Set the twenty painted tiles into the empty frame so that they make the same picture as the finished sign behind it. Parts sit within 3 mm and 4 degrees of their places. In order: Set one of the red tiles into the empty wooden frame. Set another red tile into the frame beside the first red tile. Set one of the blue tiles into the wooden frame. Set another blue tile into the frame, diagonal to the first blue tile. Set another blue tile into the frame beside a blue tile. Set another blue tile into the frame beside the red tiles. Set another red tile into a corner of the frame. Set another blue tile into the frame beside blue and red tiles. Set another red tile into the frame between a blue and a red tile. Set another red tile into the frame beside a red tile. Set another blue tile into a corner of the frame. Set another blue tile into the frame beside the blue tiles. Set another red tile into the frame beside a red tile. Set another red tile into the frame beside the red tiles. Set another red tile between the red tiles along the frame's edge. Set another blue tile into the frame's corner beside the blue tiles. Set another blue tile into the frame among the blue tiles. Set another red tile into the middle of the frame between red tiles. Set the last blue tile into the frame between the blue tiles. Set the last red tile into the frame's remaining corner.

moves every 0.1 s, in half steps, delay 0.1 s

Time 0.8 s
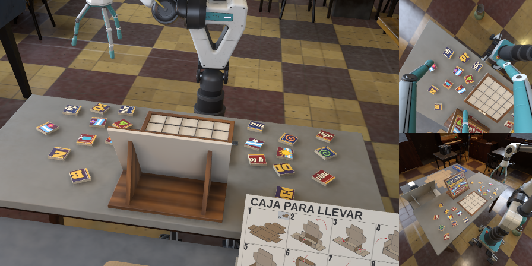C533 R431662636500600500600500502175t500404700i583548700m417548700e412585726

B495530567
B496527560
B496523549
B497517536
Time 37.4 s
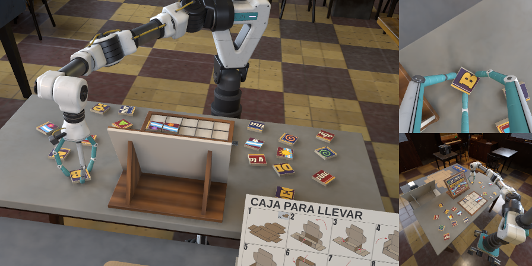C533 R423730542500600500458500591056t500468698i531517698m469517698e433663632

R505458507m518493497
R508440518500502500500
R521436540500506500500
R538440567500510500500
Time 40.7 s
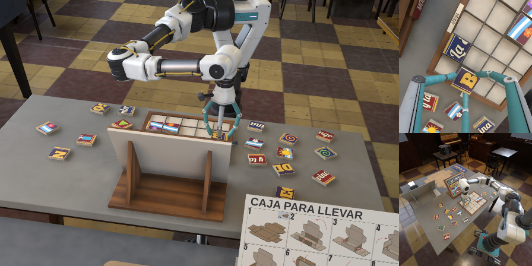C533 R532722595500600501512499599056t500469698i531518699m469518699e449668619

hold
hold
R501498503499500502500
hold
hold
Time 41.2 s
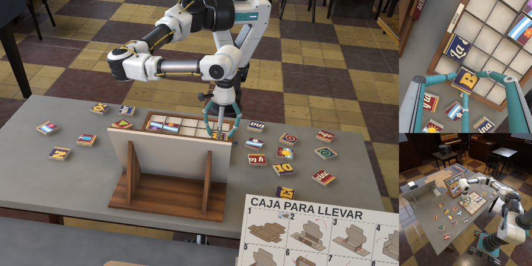C533 R532722594500600500512500599056t500468699i531518699m469518699e449669619

R502510501
R501524498t500503499i485496497m515497497
R501526498t500501500i495499499m505499499
R500518500t500499500i501500500m499500500
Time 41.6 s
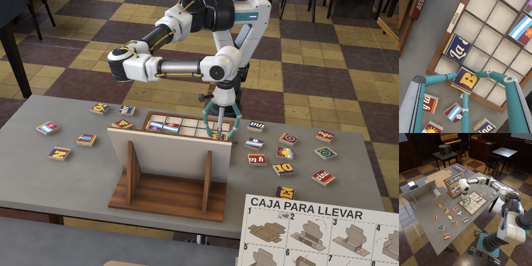C533 R532724594500600500512500599057t500468699i531518699m469518699e449669619

Rt500499500i501501500m499501500
Rt500498500i501501500m499501500
Rt500497500i501501500m498501500
Rt500492500i505503500m495503500
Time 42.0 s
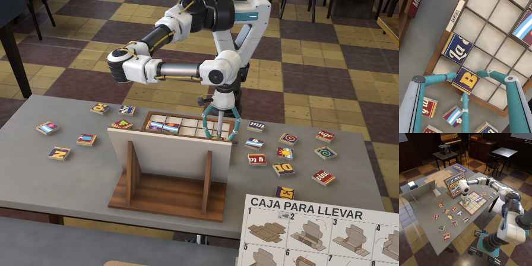C533 R532726594500600500512500599060t500467699i533519699m467518699e449670620

Ri504503500m494504500
Rt500495501i502501501m494504501
Rt500498501m496504501
Ri499500500m496503501
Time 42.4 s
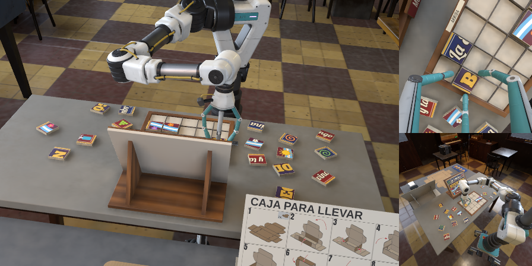C533 R532726594500600500512500599073t500458700i537521700m462522699e449670620

R501492503
R500482504
R489470512m500501500
R469460522m504498500
R442458538
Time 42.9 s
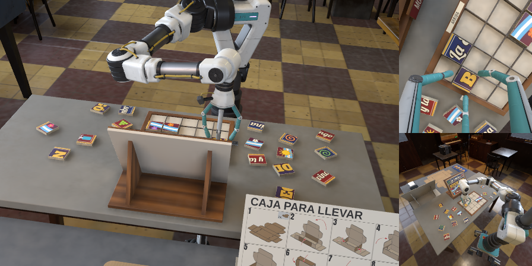C533 R531724594500600500512500599075t500458700i536521699m459524700e449669620

R412458554
R390466569m501499500
R377478575500500500500
R372490579
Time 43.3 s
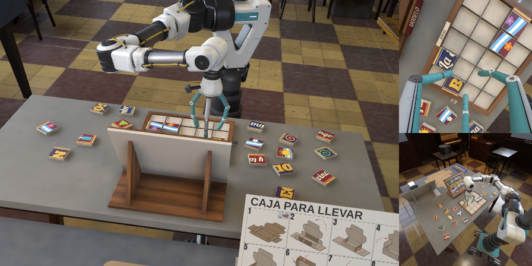C533 R519718602500600500512500599072t500458700i536521699m463522700e437665629

R371494581
R371496581
R371496581
R371496581
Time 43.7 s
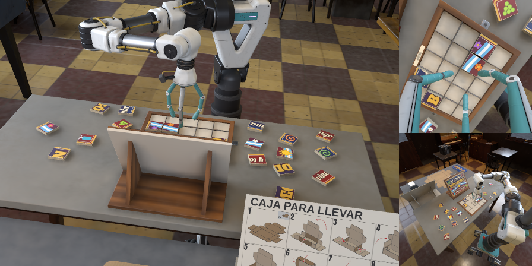C533 R497717614500600499512501599072t500458700i536521699m463522700e418655653

R371496581e457394706
R371498581e477402710
R371500581e500414707
R371508581e516426698
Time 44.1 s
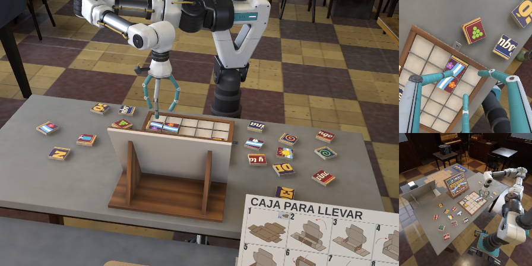C533 R475717627500600500512500599072t500458700i536521699m463522700e409638686

R374518580e529442680
R386526571e533460648
R407530558
R435528541
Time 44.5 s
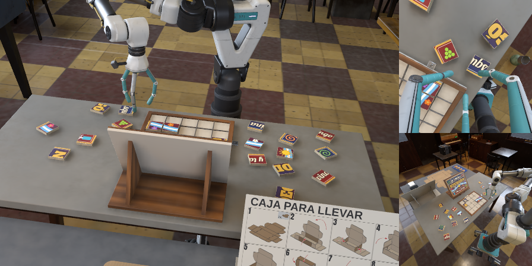C533 R454720640500600500512500599072t500458700i536521699m463522700e412627716

R463520525
R483510513
R494504506
hold
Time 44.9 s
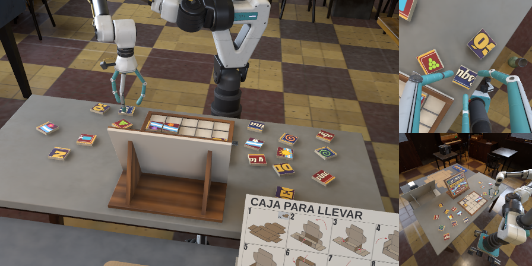C533 R446724646500600500512500599072t500458700i536521699m463522700e415625726

hold
R503498499
hold
hold
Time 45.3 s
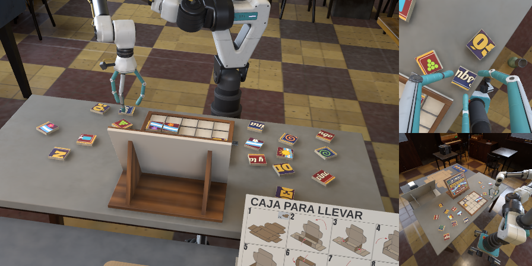C533 R445724646500600500512500599072t500458700i536521699m463522700e415625726

R504500500500496500500
R505506498500494500500
R505518498
R505530498t500503500i498498500m502498500
